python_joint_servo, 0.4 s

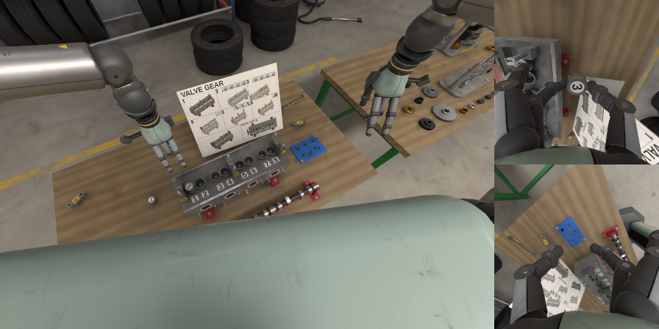R joints 121 65 -126 100 -81 11 -49, 491 -443 314, -1 0 -100, -99 17 1, 42, tips 0 -31 145, 23 103 129, 0 29 147, -23 102 129. L joints 99 41 -113 109 -71 0 -3, 489 211 221, 1 0 -100, 94 34 1, 27, tips 0 24 145, 23 -77 145, 0 -21 146, -23 -82 144. Torso joints 857. Base. Camera 117 -9 782, 44 -6 -90, -13 -99 0
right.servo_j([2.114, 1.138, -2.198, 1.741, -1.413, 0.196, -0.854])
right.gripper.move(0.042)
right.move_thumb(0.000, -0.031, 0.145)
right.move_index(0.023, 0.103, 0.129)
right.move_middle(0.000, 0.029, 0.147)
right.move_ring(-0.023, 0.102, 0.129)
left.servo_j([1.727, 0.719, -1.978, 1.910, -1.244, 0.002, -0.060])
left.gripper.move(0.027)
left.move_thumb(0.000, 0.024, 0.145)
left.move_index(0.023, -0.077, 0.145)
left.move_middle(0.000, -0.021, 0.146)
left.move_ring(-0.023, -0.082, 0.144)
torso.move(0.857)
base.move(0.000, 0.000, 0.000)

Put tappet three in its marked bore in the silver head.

right.servo_j([2.133, 1.132, -2.228, 1.743, -1.397, 0.203, -0.850])
right.move_index(0.023, 0.102, 0.129)
left.servo_j([1.671, 0.548, -1.946, 2.037, -1.243, -0.069, 0.230])
left.gripper.move(0.013)
left.move_thumb(0.000, 0.014, 0.142)
left.move_middle(0.000, -0.005, 0.141)
torso.move(0.858)
